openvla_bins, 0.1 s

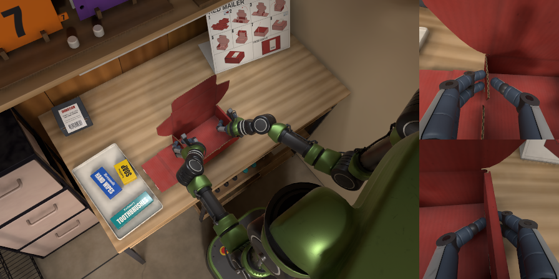R 60 -83 1422, -40 -29 87, 81 -56 18, 4, tips 0 -12 142, 12 11 145, -12 9 145. L -112 16 1313, -46 -25 85, 80 -53 28, 9, tips 0 11 144, 12 -15 147, -12 -15 147. Base. Camera 2094, 8 -42 -90

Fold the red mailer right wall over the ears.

128 128 128 128 128 128 1 128 127 129 128 128 128 128 128 128 118 137 119 121 138 125 106 128 135 129 128 122 129 128 122 129 128 128 128
